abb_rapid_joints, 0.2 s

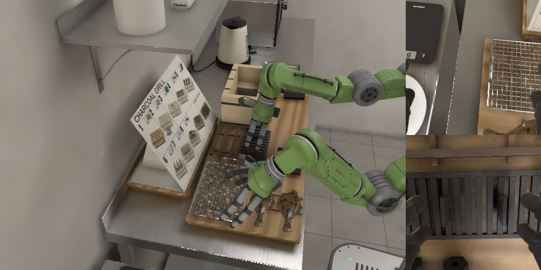R joints -26 20 52 37 39 -122 150, 605 44 1002, 19 3 -98, 13 -99 0, 97, tips 18 -57 147, 18 56 147, -18 57 147, -18 -56 147. L joints 31 3 37 96 54 -121 118, 568 430 1089, 63 14 -77, 21 -98 0, 126, tips 18 74 147, 18 -74 147, -18 -74 147, -18 74 147. Torso joints 772. Base. Camera 371 1105 1866, 29 -72 -62, -93 -36 -2
T_ROB_R: MoveAbsJ [-26.2,19.9,52.5,36.9,38.7,-122.2,150.1], vmax, fine, tool0;
T_ROB_R: g_MoveTo 97.0;
T_ROB_R: Set_thumb [18.3,-56.6,147.0];
T_ROB_R: Set_index [18.4,56.4,146.9];
T_ROB_R: Set_middle [-18.4,56.5,146.7];
T_ROB_R: Set_ring [-18.4,-56.5,146.9];
T_ROB_L: MoveAbsJ [31.1,3.2,37.1,96.4,53.6,-120.9,118.3], vmax, fine, tool0;
T_ROB_L: g_MoveTo 126.1;
T_ROB_L: Set_thumb [18.4,74.0,146.6];
T_ROB_L: Set_index [18.4,-74.1,146.5];
T_ROB_L: Set_middle [-18.4,-74.1,146.5];
T_ROB_L: Set_ring [-18.4,74.0,146.6];
Set_torso [772.1];
Set_base [0.0,0.0,0.0];

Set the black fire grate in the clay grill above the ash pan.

T_ROB_R: MoveAbsJ [-26.0,19.6,50.6,37.1,37.3,-119.5,148.6], vmax, fine, tool0;
T_ROB_R: g_MoveTo 97.5;
T_ROB_R: Set_thumb [18.3,-56.7,147.0];
T_ROB_R: Set_index [18.4,56.8,146.8];
T_ROB_R: Set_middle [-18.4,56.9,146.7];
T_ROB_R: Set_ring [-18.4,-56.8,146.8];
T_ROB_L: MoveAbsJ [31.1,3.2,37.0,96.4,53.6,-120.9,118.4], vmax, fine, tool0;
T_ROB_L: Set_ring [-18.4,74.1,146.5];
Set_torso [771.3];
